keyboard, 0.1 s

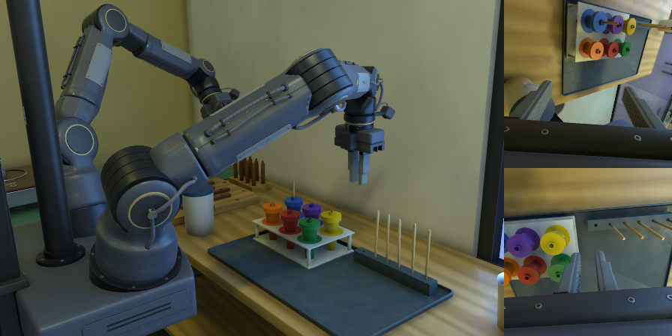R 235 367 1146, 1 100 1, 59 0 -81, 18. L -71 321 1402, 38 76 -52, 45 -65 -62, 91. Base. Camera 1380, -1 28 96, 100 4 0

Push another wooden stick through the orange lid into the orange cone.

R> d11 f7 s15
